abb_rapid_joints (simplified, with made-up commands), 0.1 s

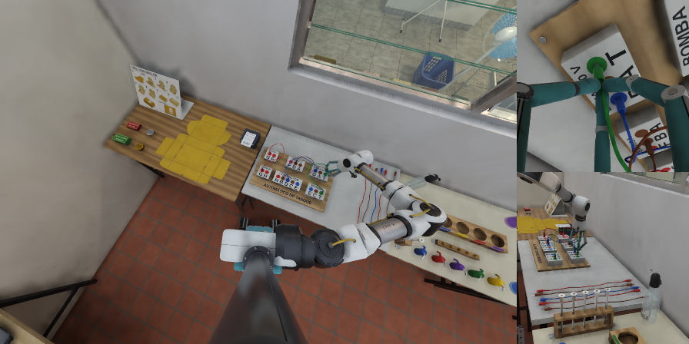R joints 80 75 -109 102 92 -50 -79, 492 -427 100, 11 25 -96, -23 95 22, 2, tips 0 -10 198, 6 3 200, -6 3 200. Torso joints 509. Base. Camera 30 -8 1206, 36 3 -93, 8 -100 -1
MoveAbsJ [80.2,74.8,-109.3,102.4,92.3,-50.4,-79.2], v10, fine, tool0;
g_MoveTo 2.3;
Set_thumb [0.0,-9.6,198.4];
Set_index [5.8,2.7,199.5];
Set_middle [-6.0,2.8,199.8];
Set_torso [508.8];
Set_base [0.0,0.0,0.0];

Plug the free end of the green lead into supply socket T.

MoveAbsJ [81.0,72.2,-110.5,103.5,85.7,-54.7,-71.2], v150, fine, tool0;
g_MoveTo 0.0;
Set_thumb [0.0,-6.2,197.5];
Set_index [2.9,-1.1,198.2];
Set_middle [-3.0,-0.9,198.1];
